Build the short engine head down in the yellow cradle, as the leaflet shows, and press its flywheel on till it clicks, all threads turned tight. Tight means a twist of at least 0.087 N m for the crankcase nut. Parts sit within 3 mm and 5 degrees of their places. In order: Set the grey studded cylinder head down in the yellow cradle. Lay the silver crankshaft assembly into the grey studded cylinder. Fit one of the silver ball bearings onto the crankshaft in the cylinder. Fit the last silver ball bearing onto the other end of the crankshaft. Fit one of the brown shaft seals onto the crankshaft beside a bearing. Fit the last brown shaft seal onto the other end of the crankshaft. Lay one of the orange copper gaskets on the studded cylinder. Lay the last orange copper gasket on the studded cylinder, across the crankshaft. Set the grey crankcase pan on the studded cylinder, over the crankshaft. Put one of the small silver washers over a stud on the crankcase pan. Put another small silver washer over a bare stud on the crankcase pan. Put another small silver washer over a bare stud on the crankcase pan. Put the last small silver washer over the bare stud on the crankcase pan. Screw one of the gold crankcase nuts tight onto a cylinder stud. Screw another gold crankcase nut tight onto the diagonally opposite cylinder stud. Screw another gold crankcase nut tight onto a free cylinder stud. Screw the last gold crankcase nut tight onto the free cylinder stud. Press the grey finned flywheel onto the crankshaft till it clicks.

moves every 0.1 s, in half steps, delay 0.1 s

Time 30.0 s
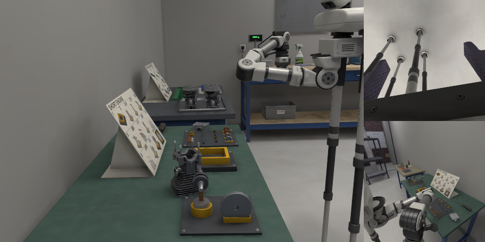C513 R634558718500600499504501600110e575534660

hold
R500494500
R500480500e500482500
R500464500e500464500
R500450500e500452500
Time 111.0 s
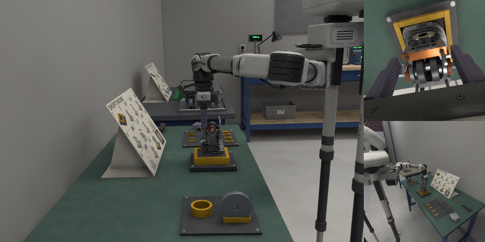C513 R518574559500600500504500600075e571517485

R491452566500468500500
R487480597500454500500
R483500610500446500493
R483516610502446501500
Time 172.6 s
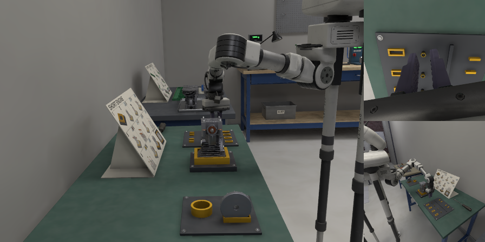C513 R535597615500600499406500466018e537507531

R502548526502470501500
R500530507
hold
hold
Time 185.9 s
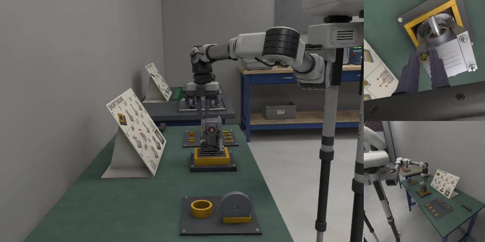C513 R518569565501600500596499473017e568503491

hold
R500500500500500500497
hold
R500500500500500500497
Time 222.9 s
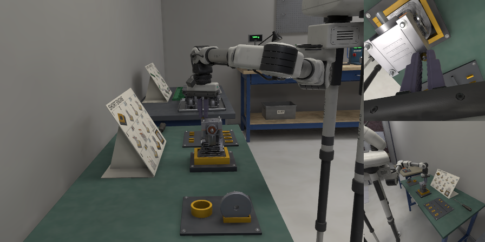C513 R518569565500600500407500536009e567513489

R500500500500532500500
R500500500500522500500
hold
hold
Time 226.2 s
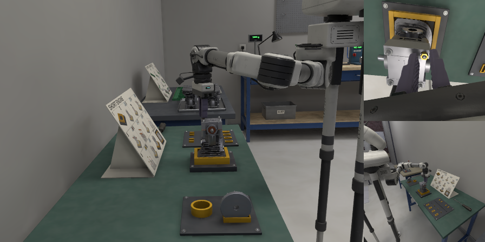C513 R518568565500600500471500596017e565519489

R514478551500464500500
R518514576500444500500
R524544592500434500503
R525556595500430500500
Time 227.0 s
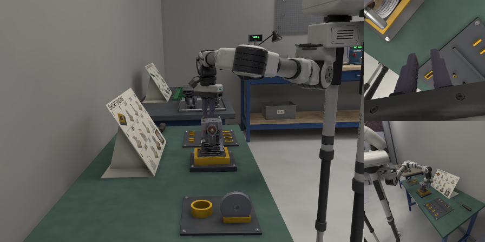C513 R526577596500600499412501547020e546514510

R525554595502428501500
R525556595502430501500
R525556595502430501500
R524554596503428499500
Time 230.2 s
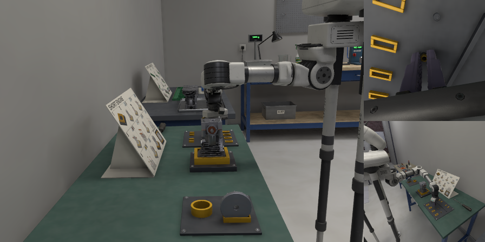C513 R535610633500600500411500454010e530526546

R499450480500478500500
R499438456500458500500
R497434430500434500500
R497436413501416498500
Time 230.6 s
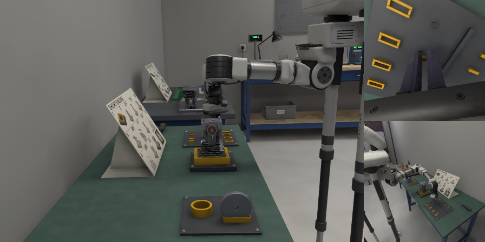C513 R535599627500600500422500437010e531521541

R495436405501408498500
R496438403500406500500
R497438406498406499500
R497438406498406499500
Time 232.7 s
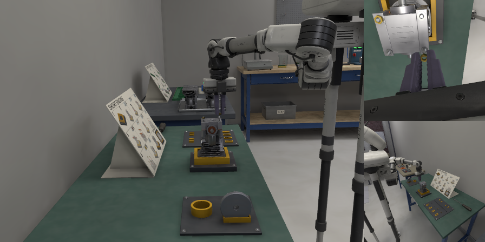C513 R533564551500600500599500511010e589499481

R500510500500484500500
R500514500500476500500
R500514500502476501500
R501514498502478501500
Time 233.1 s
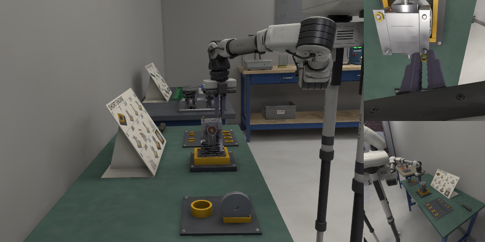C513 R533566551500600500598500521010e589498482

R501512498500486500500
R500510500
R500510500500498500500
R500510500
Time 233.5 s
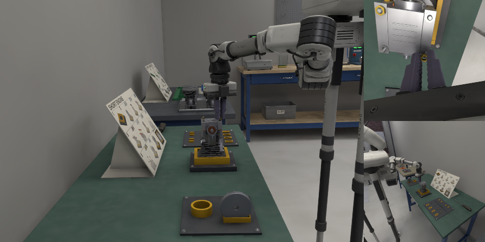C513 R533568551500600500595500531010e589497482

hold
hold
R500504500500546500500
R500504500498592499500e492538487
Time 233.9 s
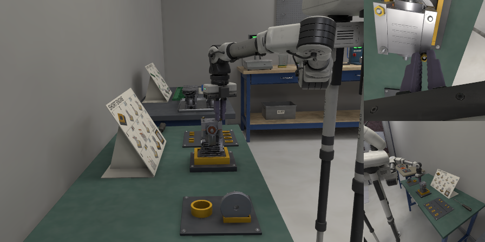C513 R533569551500600500595500532010e589498482

R500504500498616499500
R500504500498618499500
R500504500499620502500
R500504500499620502500e492546490
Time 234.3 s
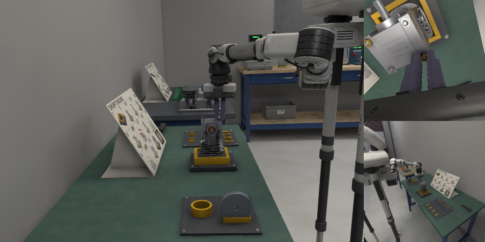C513 R533569551500600500593500464010e587505480

R500504500498620499500
R500504500498620499500
R500504500498620499500
R500504500498618499500
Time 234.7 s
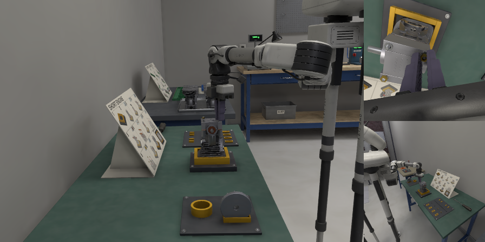C513 R533569551500600500536500407010e585513478

R500504500498618499500e491540496
R500504500500620500500
R501504498500620500500
R501504498498620499500
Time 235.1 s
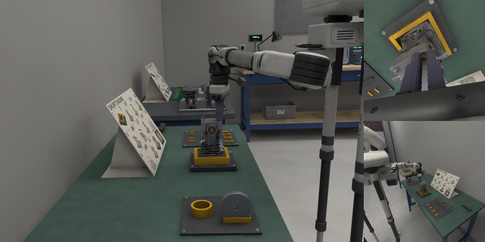C513 R533569551499600500447500415010e584522477

R501504498498618499500
R501504498498618499500e499498502
R501504498497620501500
R501504498497620501500
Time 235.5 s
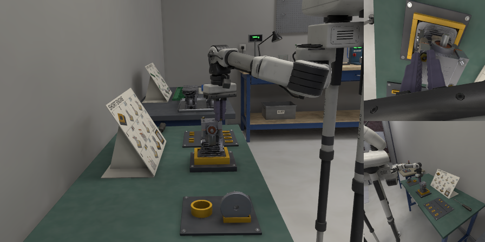C513 R533569551500600500402500481010e583523477

R501504498498620499500e499500502
R501504498498618499500e504484501
R501504498498618499500
R501504498498620499500
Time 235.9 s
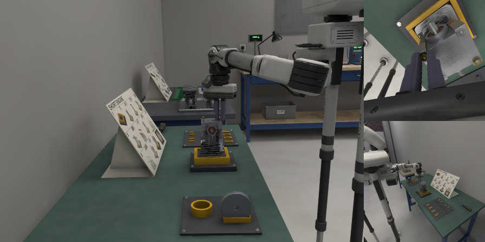C513 R533569551499600500414499550010e583523477

R501504498498620499500e500502500
R501504498497620501500e502488501
R501504498497618501500
R501504498498618499500
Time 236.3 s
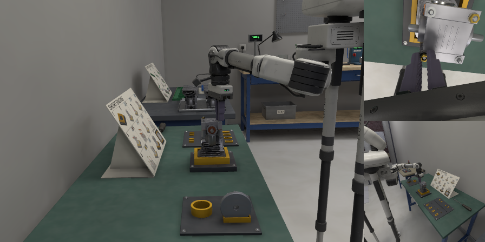C513 R533569551499600500478499598010e584523477

R501504498498620499500
R501504498497612501506
R501504498497574501500
hold
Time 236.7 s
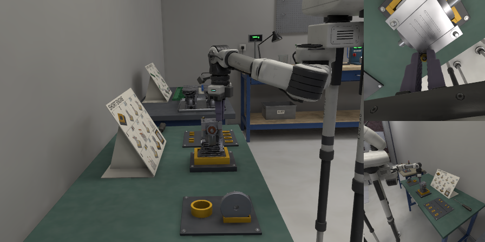C513 R533569551499600501556500583010e583528477

hold
R500502500500494500500
R500500500500456500500
R500500500500414500500
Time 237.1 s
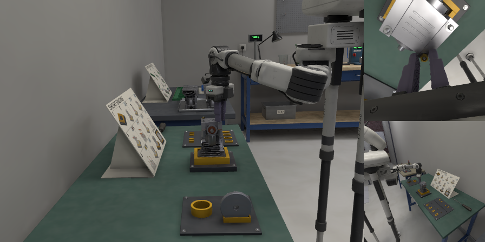C513 R533570551499600500565500576016e582528477

R500498500501390498500
R500500500503386499500
R498500499502386501500
R500500500502386501500
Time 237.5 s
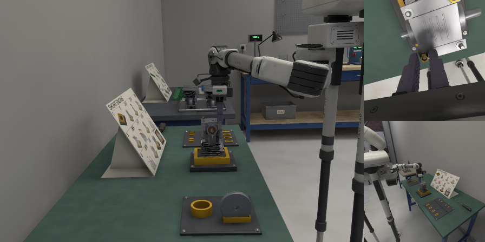C513 R533570551500600500503500600016e583524477

R499498502502384501500
R500500500503384499500
R500500500503384499500
R500500500500386500500
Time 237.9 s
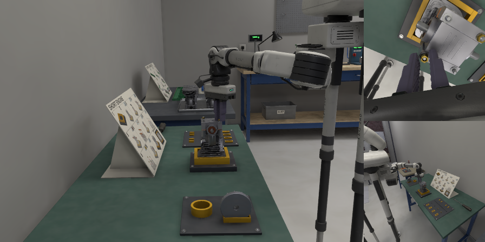C513 R533570551499600500430500572016e585518477

R500498500500386500500
R500498500502386501500
R500500500502384501500
R500500500502384501500
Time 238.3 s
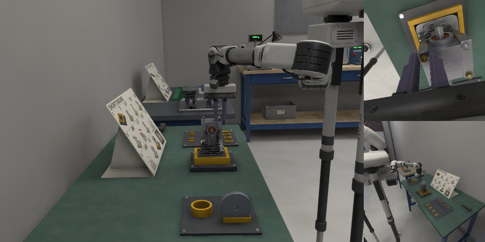C513 R533569551500600500400500499016e586511478

R500500500502386501500
R500498500502386501500
R500498500502386501500e505486503
R500498500502384501500e504492501
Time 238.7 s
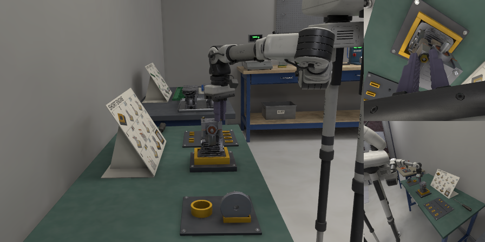C513 R533569551499600499431499428016e588503480

R500500500503384499500e504492501
R500500500502384501500e500500500
R500500500502386501500
R500500500502386501500e496512499
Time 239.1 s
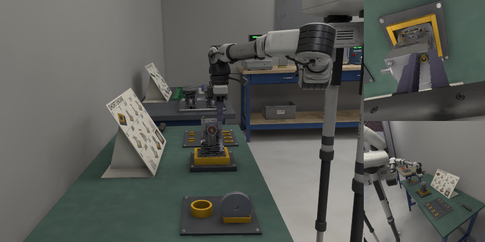C513 R533569551500600500505500400016e588502480

R500500500500384500500e497506498
R499500502502384501500e499498502
R500500500502386501500e502496501
R500500500503394499500e502496501
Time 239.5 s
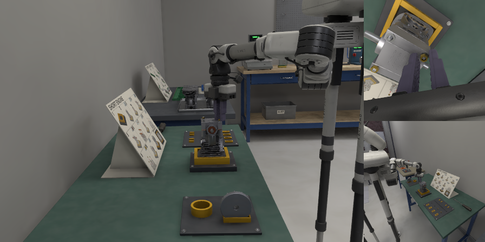C513 R533569551499600500576500435016e588502480

R500500500501430498500
R500500500500470500500
hold
hold
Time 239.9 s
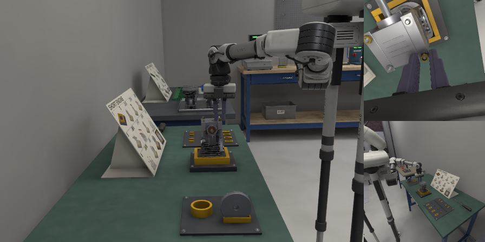C513 R533569551500600500598500480016e588501481

hold
R500500500500500500496
hold
hold
hold
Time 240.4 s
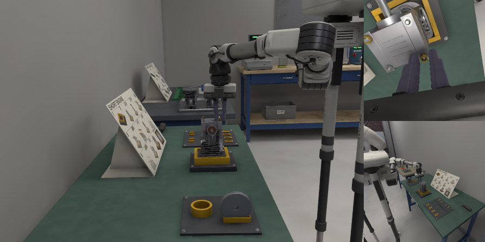C513 R533569551499600500598501480012e589501481

R500500500500500500497
hold
hold
hold
R500500500500524500497
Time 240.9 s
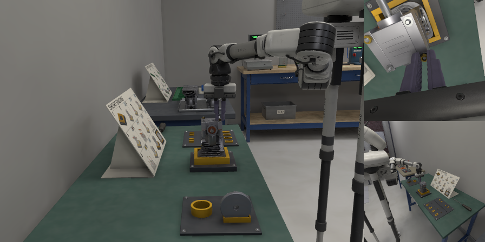C513 R533569551499600500598501480010e588501481

R500500500498568499500
R500500500498602499500e490540490
R500500500498614499500
R500500500500614500500
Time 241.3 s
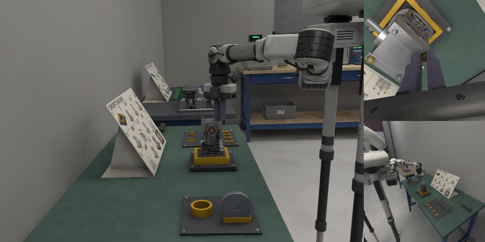C513 R533569551500600500577500436010e587505480

R500500500500614500500
R500500500500614500500
R500500500498616499500
R500500500497616501500e491536496
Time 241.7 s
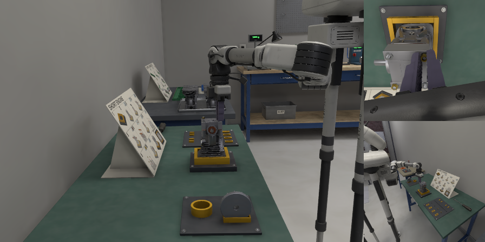C513 R533569551500600500507500400010e586513478

R500500500500614500500
R500500500500614500500
R500500500498616499500
R500500500497616501500
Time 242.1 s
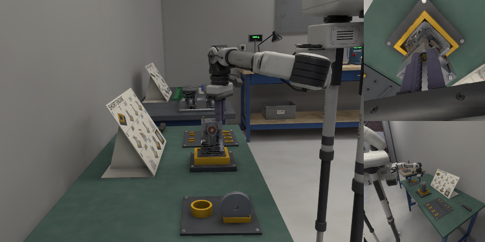C513 R533569551500600500433500426010e584520477

R500500500498614499500
R500500500500614500500e503496499
R500500500500616500500
R500500500499616502500
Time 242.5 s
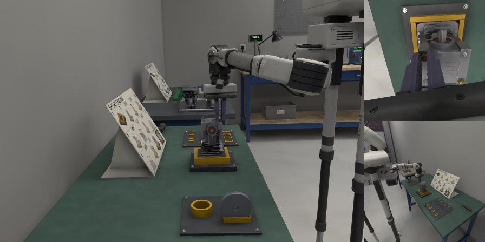C513 R533569551500600500400500497010e583523477

R500500500497616501500e497506501
R500500500497614501500e502484501
R500500500498614499500
R500500500498614499500
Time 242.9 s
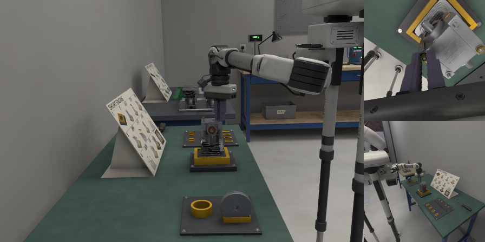C513 R533569551499600500436500577010e583523477

R500500500498616499500e498508499
R500500500498616499500e503486499
R500500500498616499500
R500500500498614499500
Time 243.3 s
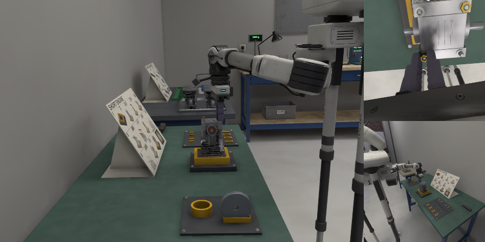C513 R533569551500600500501500600010e583523477

R500500500500614500500
R500500500500590500507
R500500500499548502500
hold
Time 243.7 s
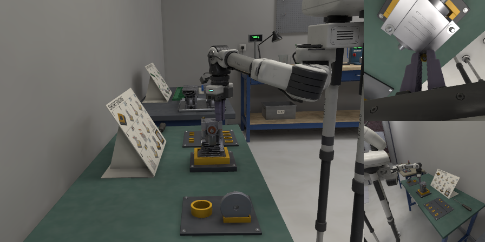C513 R533569551500600500565500576010e582527477

R500500500500502500500
hold
hold
R500500500500476500500
